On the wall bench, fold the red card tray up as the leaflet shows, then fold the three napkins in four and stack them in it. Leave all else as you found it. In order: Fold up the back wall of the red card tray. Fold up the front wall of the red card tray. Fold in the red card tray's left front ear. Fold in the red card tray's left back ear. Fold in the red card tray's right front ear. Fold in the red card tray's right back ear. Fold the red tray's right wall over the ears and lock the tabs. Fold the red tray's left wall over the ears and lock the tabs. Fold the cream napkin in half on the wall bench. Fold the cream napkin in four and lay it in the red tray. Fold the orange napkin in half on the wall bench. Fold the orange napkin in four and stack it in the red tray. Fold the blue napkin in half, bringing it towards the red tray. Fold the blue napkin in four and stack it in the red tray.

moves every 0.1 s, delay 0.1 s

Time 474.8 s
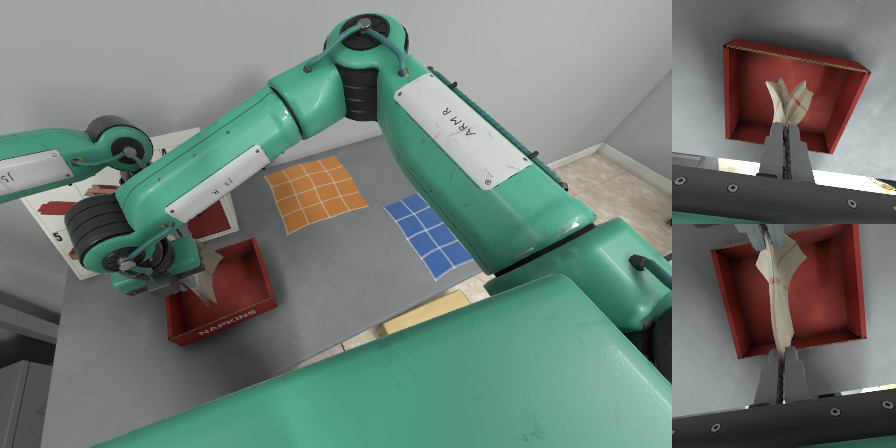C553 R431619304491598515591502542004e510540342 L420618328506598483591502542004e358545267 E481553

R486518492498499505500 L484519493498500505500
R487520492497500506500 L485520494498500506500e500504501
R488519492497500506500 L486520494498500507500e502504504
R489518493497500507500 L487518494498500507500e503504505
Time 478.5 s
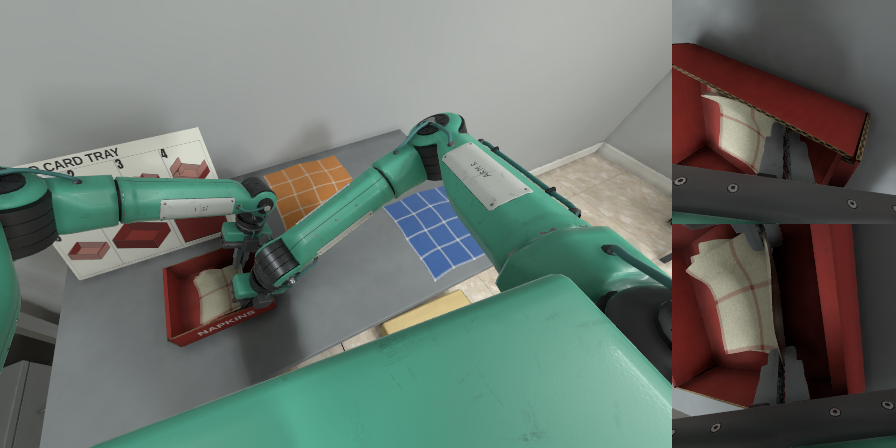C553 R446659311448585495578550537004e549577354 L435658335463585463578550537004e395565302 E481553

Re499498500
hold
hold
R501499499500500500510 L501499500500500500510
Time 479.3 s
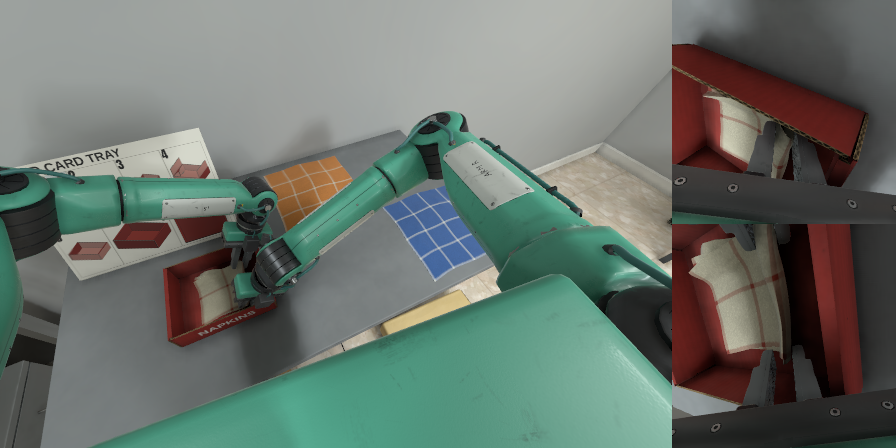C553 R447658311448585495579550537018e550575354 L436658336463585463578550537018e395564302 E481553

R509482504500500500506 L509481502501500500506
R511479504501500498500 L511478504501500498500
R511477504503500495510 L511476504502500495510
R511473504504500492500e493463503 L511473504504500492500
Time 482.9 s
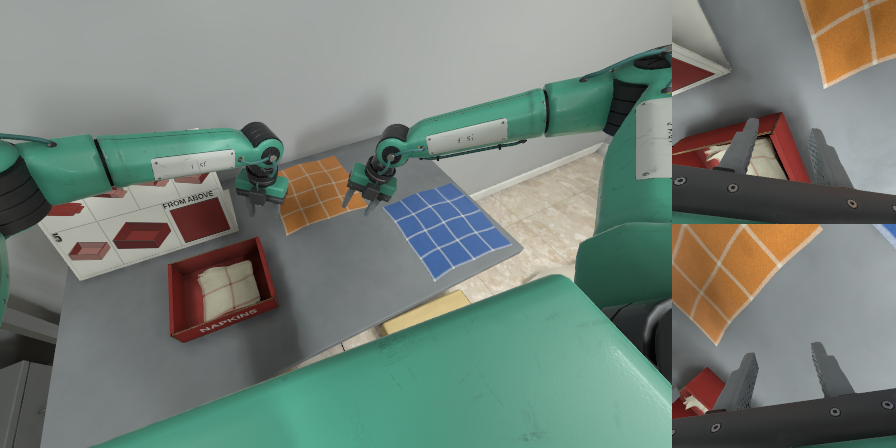C553 R515639374468595499593531478055e609546343 L453637364484599495597515481051e398556305 E481553

R504507537495515498500e483505510 L506504529504517493500
R501508536495515497500e478504512 L504506528504516493500
R498508534494515497500 L502507528504516494500
R497509533494516497504 L502509527504517494505
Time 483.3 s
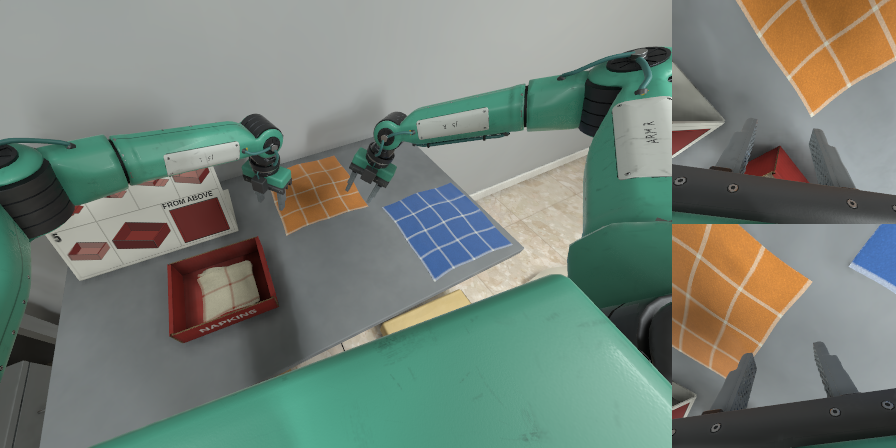C553 R517642389471596497586525456059e602549347 L456639376493600502591507459054e402561306 E481553

R496509532495515497500 L501510525504517494500
R494509530495515498500 L499511522504516494503
R493508528495515498500 L498512520504516494500
R493509527495515497503 L498512518504517494500
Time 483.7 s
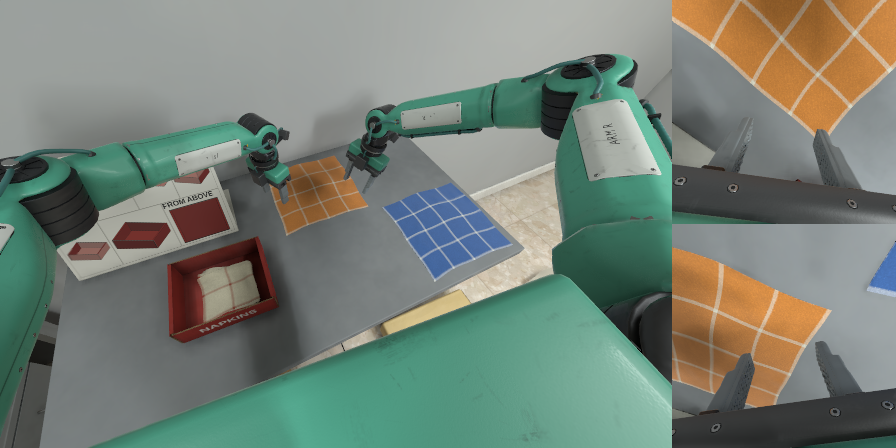C553 R515646403473596494575517436063e591554351 L456643387503600508578503438062e405567306 E481553

R492509526494515497500 L498512517504517494500
R491508525494515498500 L497512516504517494505
R492508524495516498500 L497512514504516494500
R492508524495516497504 L498511513504516494503
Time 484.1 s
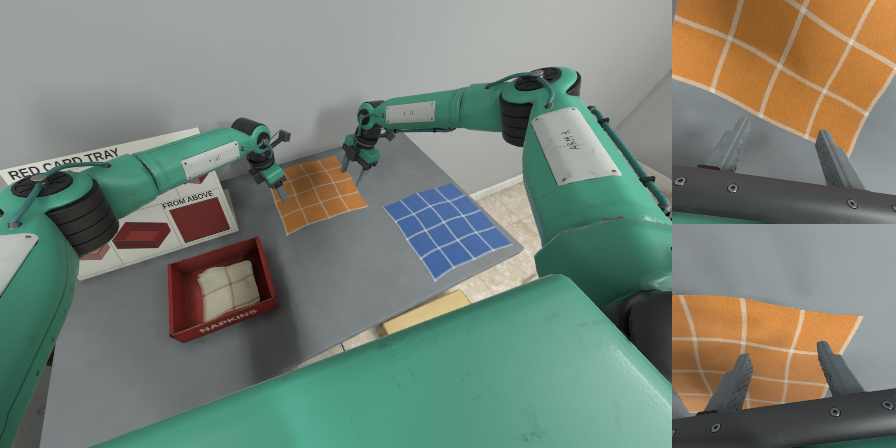C553 R512650413475596491561509422066e582558354 L455648394512599510563500422067e407572307 E481553

R491507523495515497500 L498510512504517494500
R493506517496511498500 L498508508503513495500
R496502507498506499500
R499499500 L499499499501502500500
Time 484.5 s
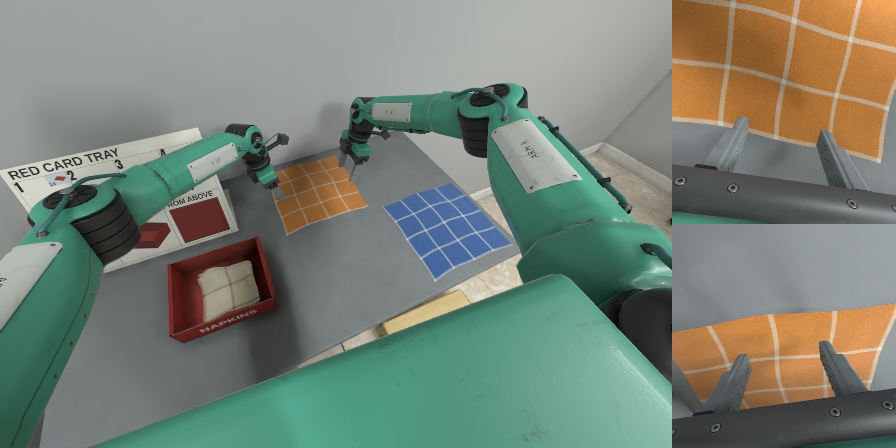C553 R509653423477597489544500410070e568565355 L455653399523597511544500410070e412578307 E481553

hold
L499498498500500500500
hold
hold
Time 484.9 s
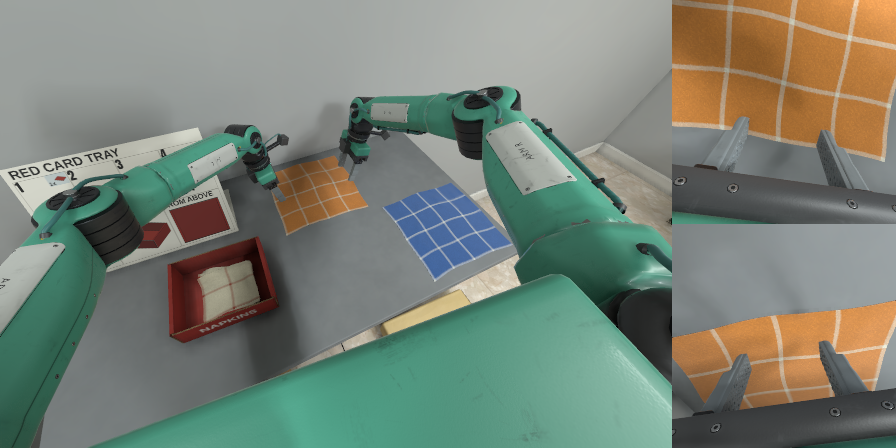C553 R508654424476597489543500409070e567566356 L454653400523597511542500409070e412578307 E481553

hold
hold
R500497497
hold
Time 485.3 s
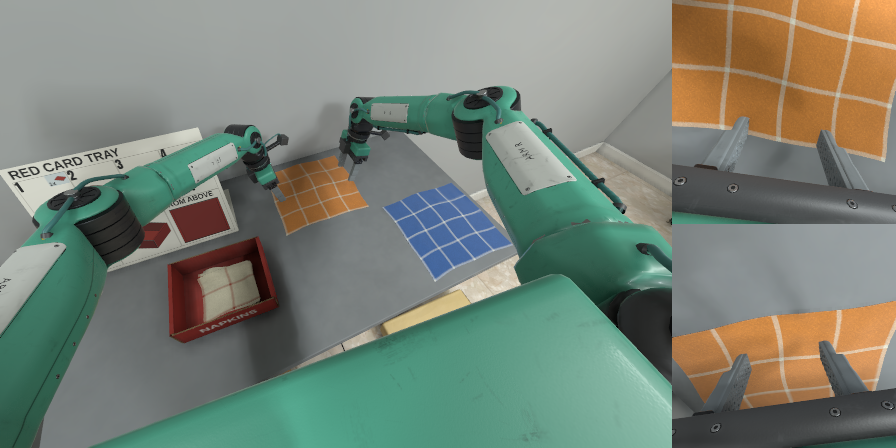C553 R508654424476597489543500410070e567566356 L455653400524597511543500410070e412578307 E481553

hold
hold
R499505498 L500506497
R500512499 L500513497
R500517499 L501517498
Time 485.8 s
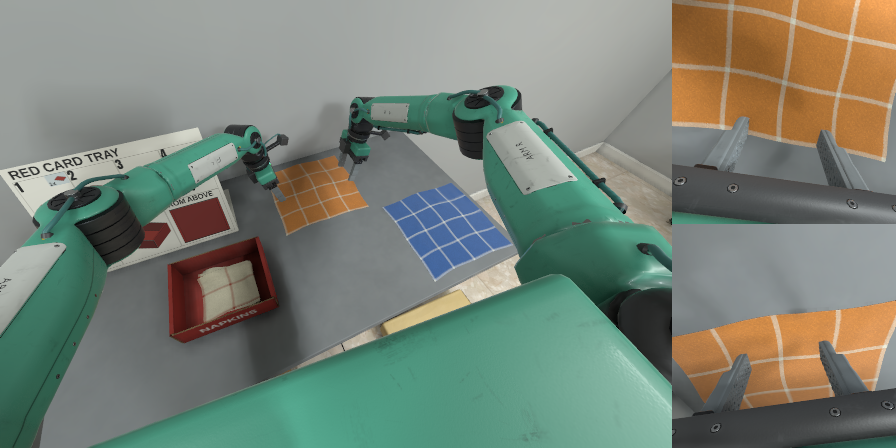C553 R508655424477597489543500410070e566567356 L455655399524597511543500410070e413580307 E481553

R501515500 L500516498
R500509499 L501510497
L499502498
hold
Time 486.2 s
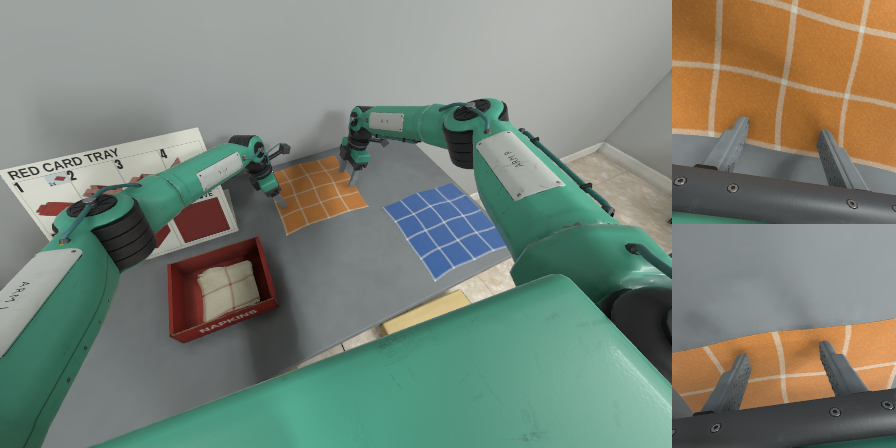C553 R508661424476597489543500410070e564571355 L455661399524597511543500410070e415583306 E481553

hold
R500500498 L500501498
R500503498 L500503498
R500504498 L499505498
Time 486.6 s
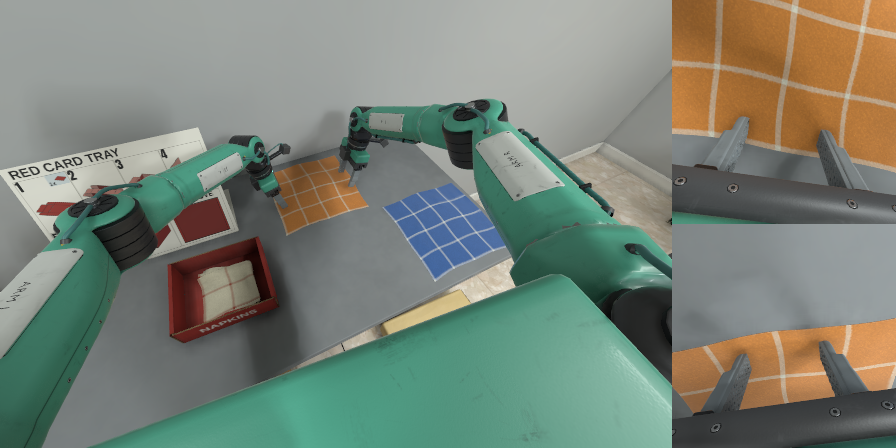C553 R509661424476597489543500410070e564571355 L455661400524597511543500410070e416583307 E481553

R500503498 L499504498
L499502498
R499501497
Re490503501
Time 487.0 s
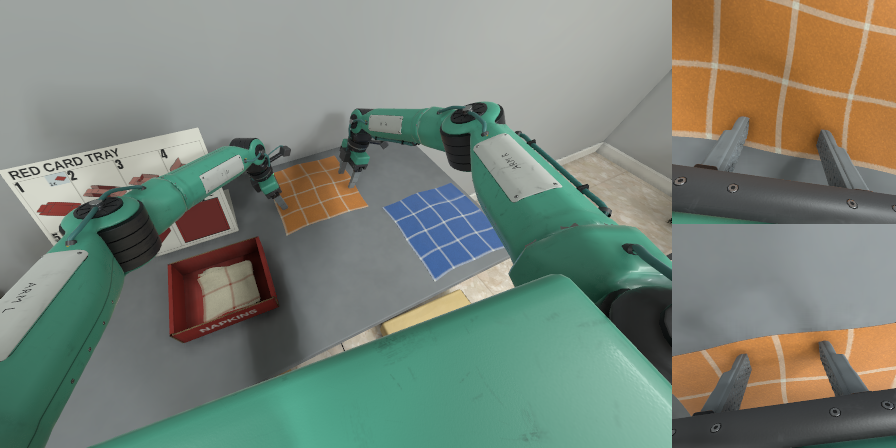C553 R509662424476597489543500410070e564572355 L455663400524597511543500410070e417584307 E481553

R500501498
hold
R500501498500500500492 L500501497500500500492
hold
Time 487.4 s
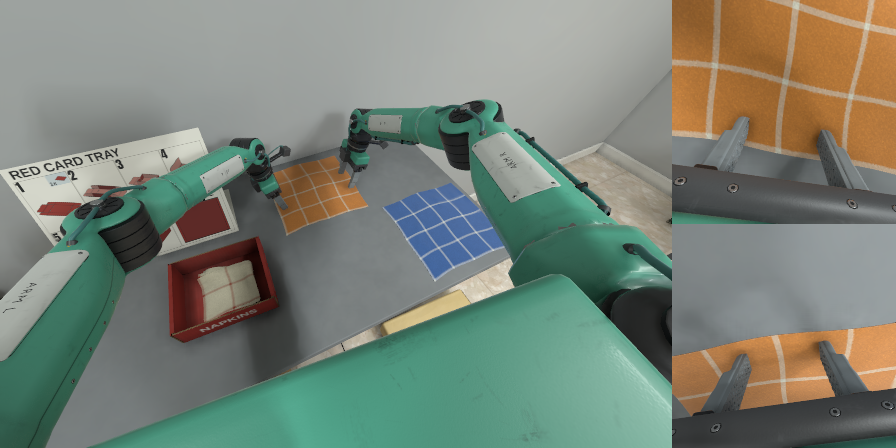C553 R509662425476597489542500409070e563571356 L455663400524597511543500410070e417584307 E481553

hold
hold
R499501498500500500492 L499501498500500500492
hold
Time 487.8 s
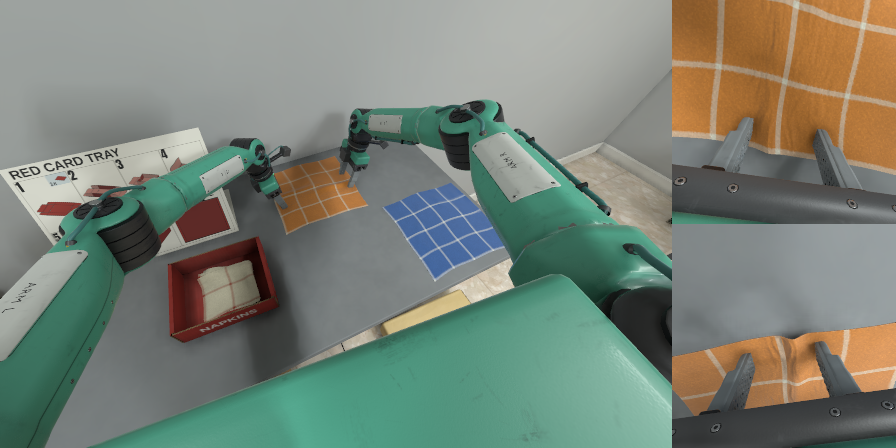C553 R509662425476597489542500409062e563571356 L455663400524597511543500410062e416584307 E481553

hold
hold
R500501498500499499492 L500501498500500500492
hold
R500501498500500500500
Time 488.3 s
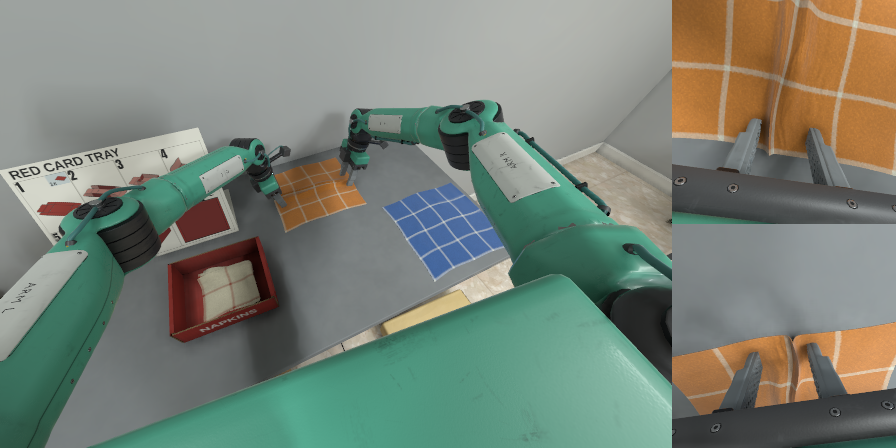C553 R509662425477597489543500410046e563572356 L455663400524597511543500410046e416584307 E481553

hold
hold
R499501498500500500492 L499501498500500500492
hold
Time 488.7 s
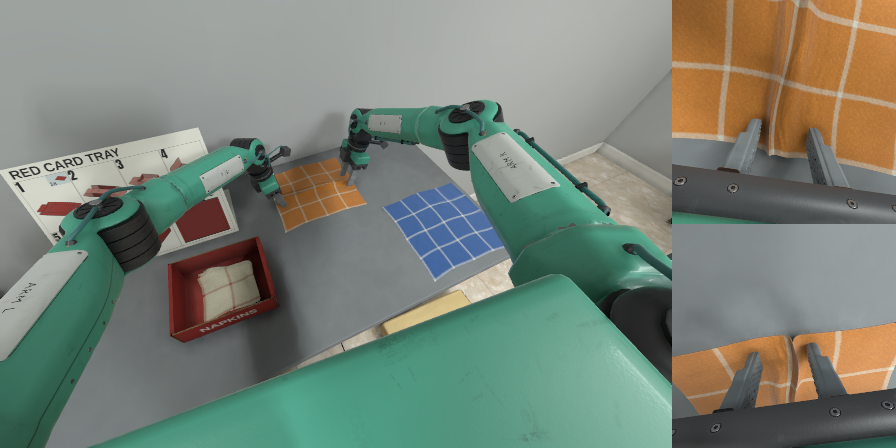C553 R509662425476596489543500409038e563572356 L455663400524597511543500410039e417584307 E481553

hold
hold
R500501497500500499492 L500501498500500500492
hold
R500501498
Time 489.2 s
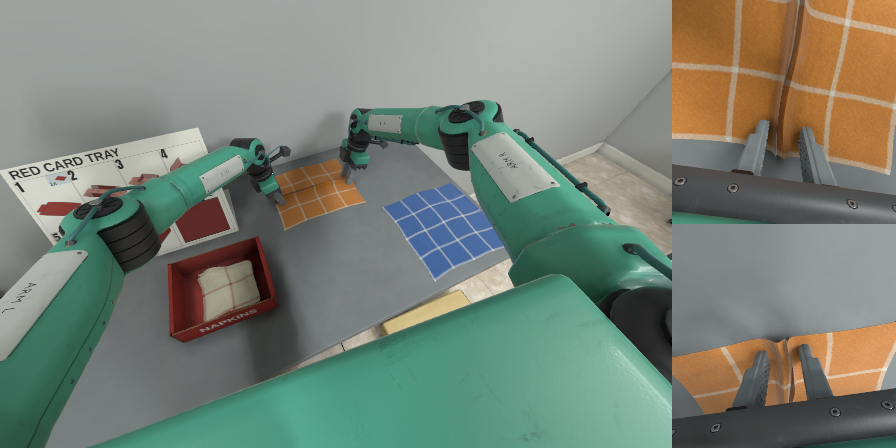C553 R509662424477597489542500409030e563571356 L455663400524597511543500410030e417584307 E481553

hold
hold
R500501498500500500493 L499501498500500500493
hold
hold
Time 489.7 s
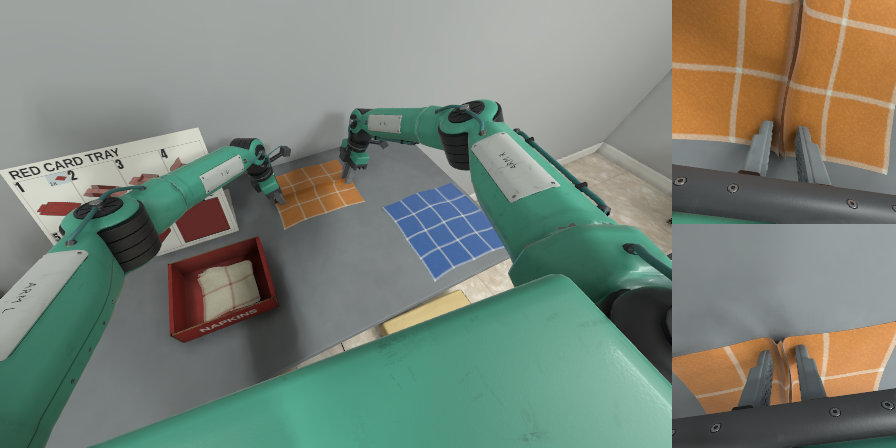C553 R509662425477597489542500409023e563571356 L455663400524597511543500409024e417584307 E481553

hold
R500501498500499500492 L500501498500500500492
hold
hold
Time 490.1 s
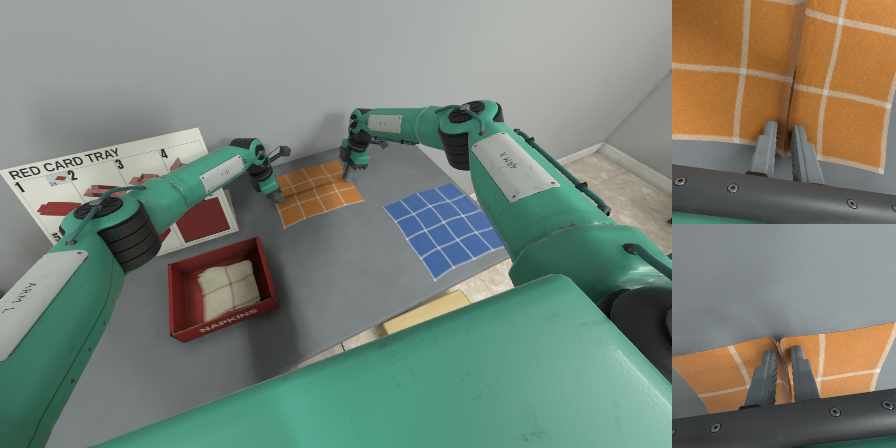C553 R509662424476597489543500410015e563572356 L455663400524596511543500410016e417584307 E481553

hold
R499501498500500500493 L499501498500500500493
hold
R500501498500500500495 L499501498500500500495
hold
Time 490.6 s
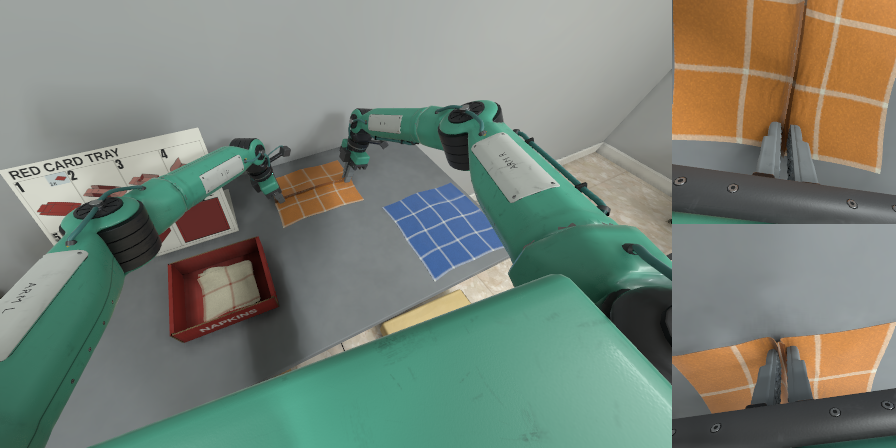C553 R508662425476596489543500410003e563572355 L455663400524596511543500410003e416584307 E481553

hold
hold
R500501498500500499509 L500501498500500500509
hold
hold
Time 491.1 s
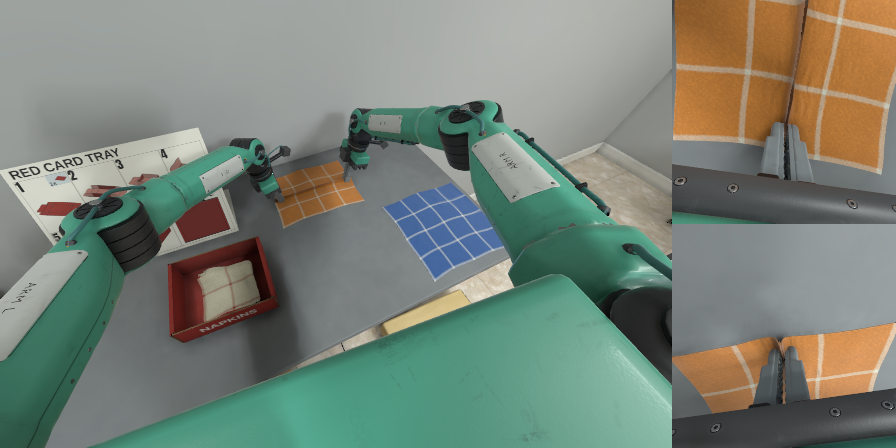C553 R509662424477597489543500410011e563572355 L455663400524596511543500409011e417584307 E481553

hold
R499501498500500500512 L499501498500500500512
hold
hold
